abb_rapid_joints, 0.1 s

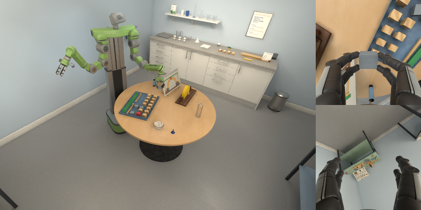R joints 70 7 64 81 129 136 68, 267 -713 509, 24 -66 -71, 94 -3 35, 126, tips 18 -74 147, 18 74 147, -18 74 147, -18 -74 147. L joints 12 5 53 50 53 -139 103, 550 293 212, 0 0 -100, -48 -88 0, 40, tips 18 28 146, 18 -28 146, -18 -28 146, -18 28 146. Torso joints 789. Base. Camera 2015 -806 1332, -64 47 -61, 56 83 6
T_ROB_R: MoveAbsJ [70.3,7.0,64.1,80.6,129.2,136.0,68.2], vmax, fine, tool0;
T_ROB_R: g_MoveTo 126.1;
T_ROB_R: Set_thumb [18.4,-73.9,146.7];
T_ROB_R: Set_index [18.4,73.7,146.7];
T_ROB_R: Set_middle [-18.4,73.7,146.7];
T_ROB_R: Set_ring [-18.4,-73.7,146.7];
T_ROB_L: MoveAbsJ [11.8,5.4,53.2,49.8,53.3,-139.0,102.7], vmax, fine, tool0;
T_ROB_L: g_MoveTo 40.0;
T_ROB_L: Set_thumb [18.4,28.0,146.1];
T_ROB_L: Set_index [18.4,-28.1,146.1];
T_ROB_L: Set_middle [-18.4,-28.1,146.2];
T_ROB_L: Set_ring [-18.4,28.0,146.2];
Set_torso [789.3];
Set_base [0.0,0.0,0.0];

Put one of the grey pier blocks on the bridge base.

T_ROB_R: MoveAbsJ [70.2,7.0,64.0,80.6,129.2,135.9,68.2], vmax, fine, tool0;
T_ROB_R: Set_thumb [18.4,-73.8,146.7];
T_ROB_R: Set_index [18.4,73.6,146.7];
T_ROB_R: Set_middle [-18.4,73.6,146.7];
T_ROB_R: Set_ring [-18.4,-73.6,146.7];
T_ROB_L: MoveAbsJ [11.8,5.5,53.1,49.7,53.3,-139.0,102.6], vmax, fine, tool0;
T_ROB_L: g_MoveTo 24.9;
T_ROB_L: Set_thumb [18.4,21.0,144.1];
T_ROB_L: Set_index [18.4,-17.1,143.1];
T_ROB_L: Set_middle [-18.4,-17.1,143.2];
T_ROB_L: Set_ring [-18.4,17.0,143.2];
Set_base [-0.2,58.7,-2.2];
